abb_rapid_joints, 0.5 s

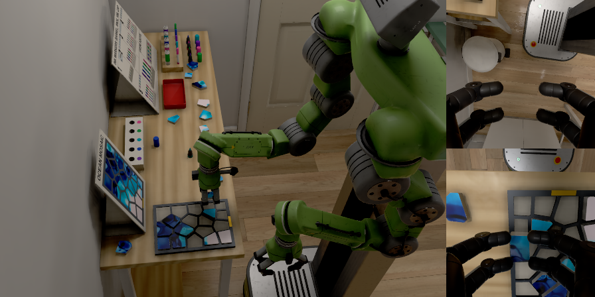R joints -16 -17 37 90 124 143 47, 407 -103 67, 0 0 -100, -6 100 0, 18, tips 18 -18 130, 18 16 130, -18 17 130, -18 -18 130. L joints -2 -50 36 131 111 158 119, 235 193 126, 0 0 -100, -99 -11 0, 40, tips 19 28 131, 18 -28 130, -18 -28 131, -18 28 130. Torso joints 767. Base. Camera 501 768 1302, -10 -65 -75, -99 10 4
T_ROB_R: MoveAbsJ [-16.1,-17.0,36.8,90.5,123.7,143.0,46.6], vmax, fine, tool0;
T_ROB_R: g_MoveTo 17.7;
T_ROB_R: Set_thumb [17.9,-18.0,130.4];
T_ROB_R: Set_index [18.4,15.7,129.9];
T_ROB_R: Set_middle [-18.4,16.7,130.3];
T_ROB_R: Set_ring [-18.4,-17.7,130.1];
T_ROB_L: MoveAbsJ [-1.9,-50.0,35.8,130.7,110.8,158.4,119.3], vmax, fine, tool0;
T_ROB_L: g_MoveTo 40.0;
T_ROB_L: Set_thumb [18.6,28.1,130.9];
T_ROB_L: Set_index [18.4,-27.9,130.3];
T_ROB_L: Set_middle [-18.4,-28.2,130.5];
T_ROB_L: Set_ring [-18.4,27.8,130.3];
Set_torso [767.3];
Set_base [0.0,0.0,0.0];

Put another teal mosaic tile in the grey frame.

T_ROB_R: MoveAbsJ [-16.4,-15.6,32.3,90.9,127.4,137.9,51.9], vmax, fine, tool0;
T_ROB_R: g_MoveTo 3.1;
T_ROB_R: Set_thumb [17.9,-14.0,128.6];
T_ROB_R: Set_index [18.4,9.5,126.6];
T_ROB_R: Set_middle [-18.4,8.3,126.3];
T_ROB_R: Set_ring [-18.4,-9.2,126.4];
T_ROB_L: Set_index [18.4,-27.9,130.2];
T_ROB_L: Set_middle [-18.4,-28.1,130.4];
T_ROB_L: Set_ring [-18.4,28.0,130.2];
Set_base [0.1,-0.1,0.0];
